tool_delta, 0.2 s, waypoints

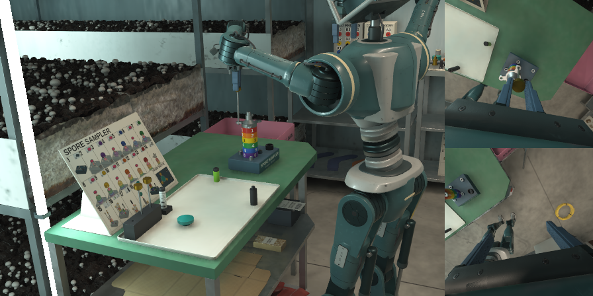R 454 337 2135, 0 100 0, 72 0 70, 110. L 28 474 2000, -4 100 2, 26 -1 97, 25. Base. Camera 1653, -2 34 94, 100 6 0

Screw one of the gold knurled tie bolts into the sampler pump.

R500500501 L499500526500499501494 B500501500
